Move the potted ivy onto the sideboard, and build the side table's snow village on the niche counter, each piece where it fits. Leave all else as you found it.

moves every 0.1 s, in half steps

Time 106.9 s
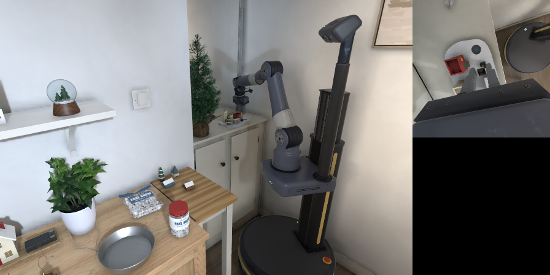C522 R558617664515598515565502424025e583533582

R499474498
R501456496
R497454486500498500500
R494462472500494500500
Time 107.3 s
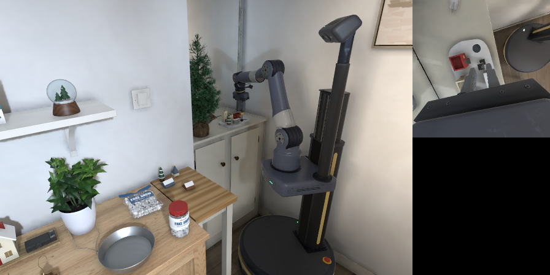C522 R557609663515598515566502425025e584532579

R490474446497486499500
R487484420496480499500
R487496403496476501500
R491508397496476501500
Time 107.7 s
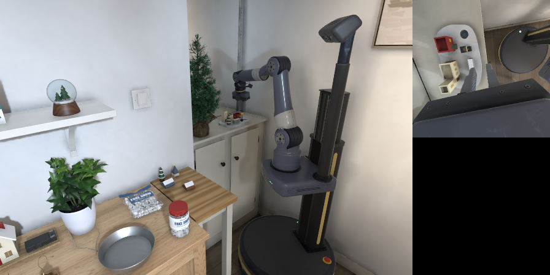C522 R555607645512598515577500436025e588527567

R496516391494476502500
R499522394494476500500
R496526398496474499500
R489530398496474501500
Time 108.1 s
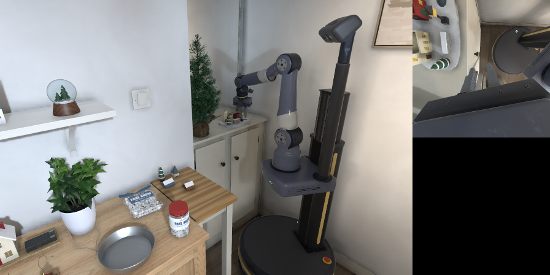C522 R554612622509599515588499452025e595523552

R482530400494474502500
R477532404494474502534
R468534403494472502500
R464532404495474504500
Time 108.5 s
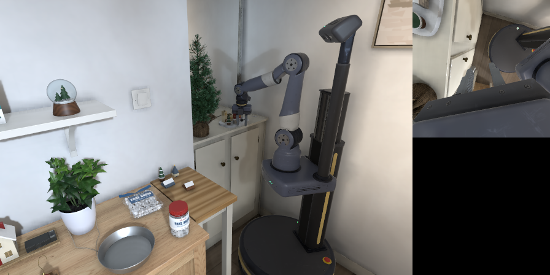C522 R549618604506599513595499469038e601522543

R460532406495474504500
R456530405494472502500
R453526408494474502500
R452526407494474502500
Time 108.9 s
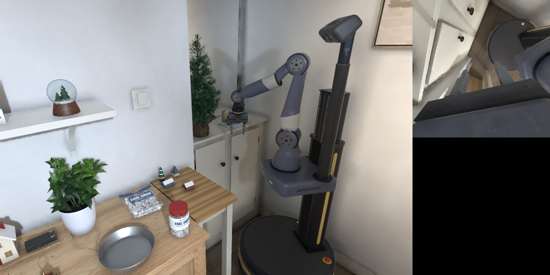C522 R539625581501599511600500491059e603522542

R452522407494474502500
R448520406494474502500
R444516407494474502500
R441512411494474502500
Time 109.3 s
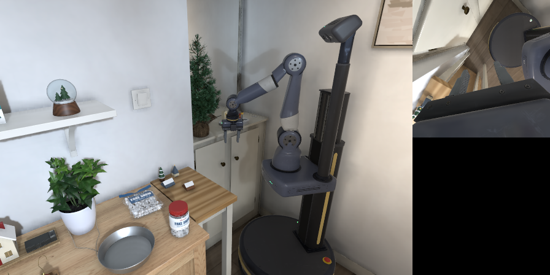C522 R528629560499600508599500511059e598522543

R435510413494476500500
R430508416494478500500
R427508420494478500500
R425508420496480499500
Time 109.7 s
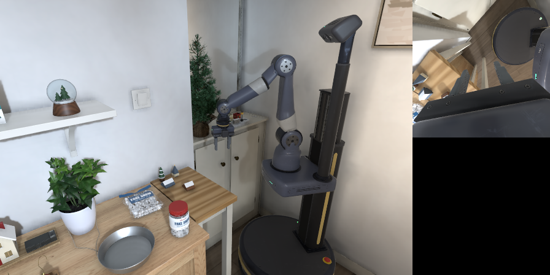C522 R513631542498600505596500528059e586524542

R423508425496482499500
R422508428496484501500
R417510427496484501500
R420512429497484499500
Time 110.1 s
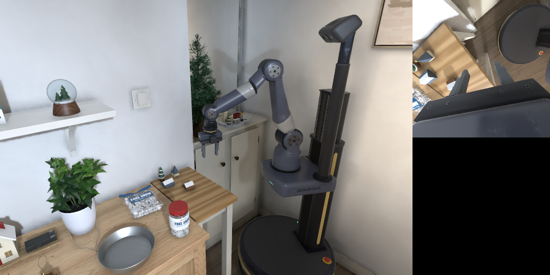C522 R496633526499600503592500539059e570528537

R422516428497486499500
R425522425498486501500
R433526424496486501500
R439530422496486499500
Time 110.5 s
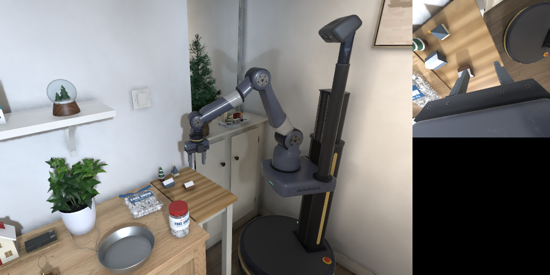C522 R481639510499600501587500549059e554537530

R448534425497486499500
R457536432498488501500
R469534449498492501500
R483528470498494501500
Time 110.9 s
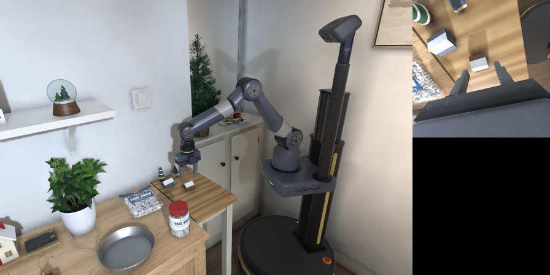C522 R472647497500600501583499556059e544546522

R493516487
hold
hold
hold
hold
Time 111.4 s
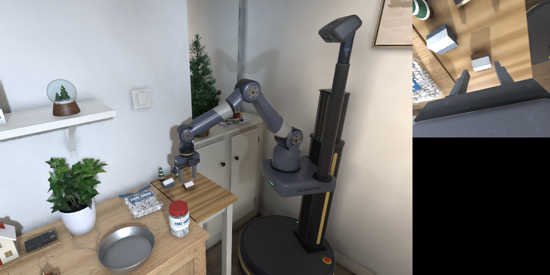C522 R472648496500600500582500557059e542548521

hold
R503496503
hold
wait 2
R501514502
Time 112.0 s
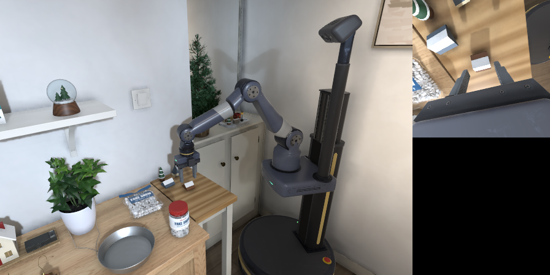C522 R472648496500600500582500557059e543548521

R501530502
R501536502
R503532501498502501500
R503526501
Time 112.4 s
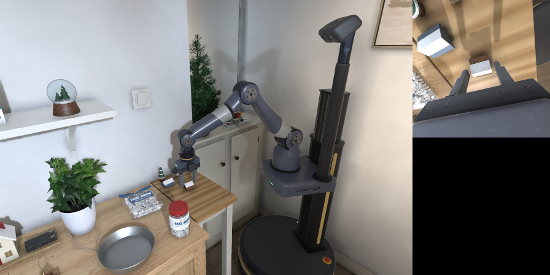C522 R472654496500600500582500557059e540550520

R501518502
R501510502
hold
hold
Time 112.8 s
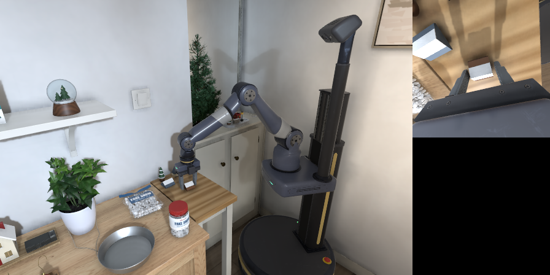C522 R472658496500600499583501556059e539551520

R503498501500500500460
R503498501500500500460
R503498501500500500460
R501498502500500500460
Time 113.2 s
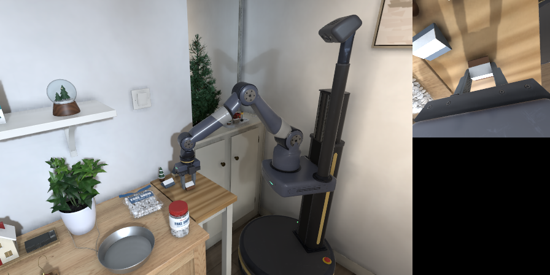C522 R472658496500600499583501556043e539551520

R501498502500500500490
R501498502500500500490
R503496501500500500490
R503482501
R503464501
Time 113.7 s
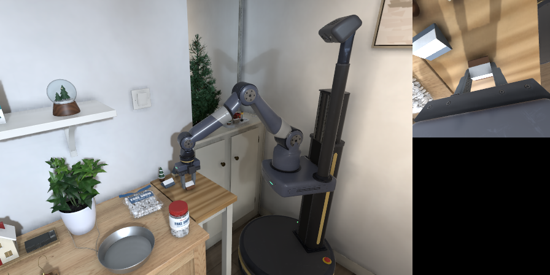C522 R472656496500600500583500556043e540551520

R501446502
R501436502
R503434501
R503438501
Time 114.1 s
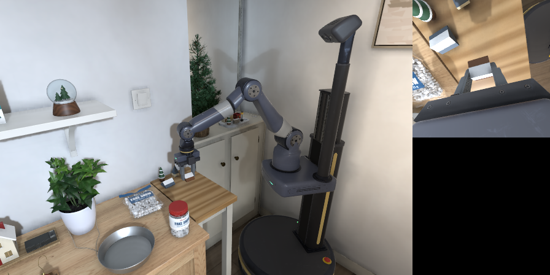C522 R472644496500600499583500556043e544546521

R503452501
R501466502
R501482502
hold
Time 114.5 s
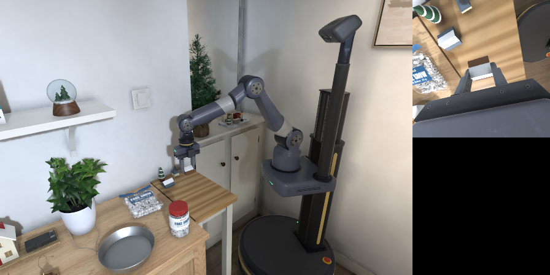C522 R472636496500600500583500556043e546544522

hold
hold
R507478513
R514458529500504500500
R525446553500508500500
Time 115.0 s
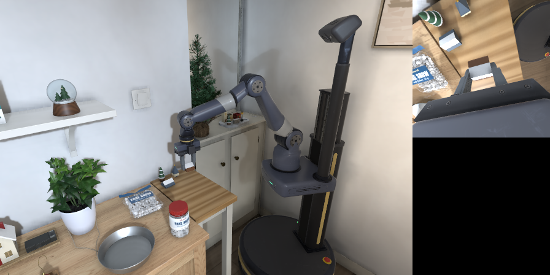C522 R473632499500600500584501555043e549542524

R538448571500510500500
R548450581500512500500
R555456584500514500500
R562462584500514500500
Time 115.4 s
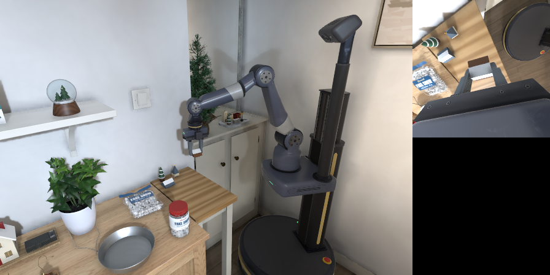C522 R483621515499600499588501547043e561532533

R567468582502514499500
R572474578501514497500
R578478576501514497500
R580484576502516499500
